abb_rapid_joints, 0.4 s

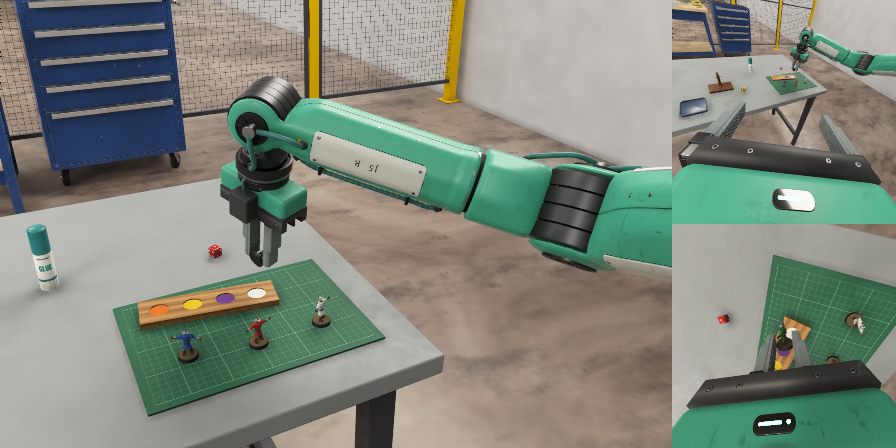R joints 38 57 -23 78 -128 95 112, 620 -616 892, 14 -14 -98, -92 35 -18, 23. L joints 37 28 -19 117 -92 70 -27, 553 67 1108, 20 -93 -29, -98 -20 -3, 110. Torso joints 630. Camera 309 46 1309, 26 -85 -46, -95 -30 1
T_ROB_R: MoveAbsJ [38.4,56.8,-22.5,78.1,-128.3,95.3,111.8], vmax, fine, tool0;
T_ROB_R: g_MoveTo 23.5;
T_ROB_L: MoveAbsJ [36.5,27.7,-19.0,117.1,-92.2,70.4,-27.2], vmax, fine, tool0;
T_ROB_L: g_MoveTo 110.0;
Set_torso [629.5];

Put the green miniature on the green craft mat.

T_ROB_R: MoveAbsJ [32.8,62.0,-22.3,85.2,-128.1,86.3,101.0], vmax, fine, tool0;
T_ROB_R: g_MoveTo 18.9;
